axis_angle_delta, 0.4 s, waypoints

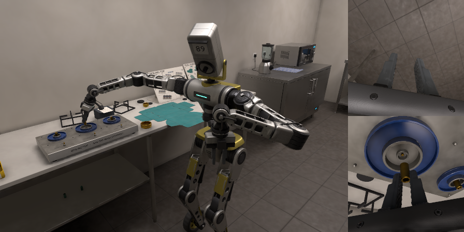R 526 -625 124, 30 -28 -91, 70 72 1, 14. L 330 301 163, 0 0 -100, -77 63 0, 30. Base. Camera 1005 823 702, -60 -71 -37, -76 65 -3

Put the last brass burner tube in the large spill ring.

right position: -0.1 0.1 -1.3; gripper: 0.0
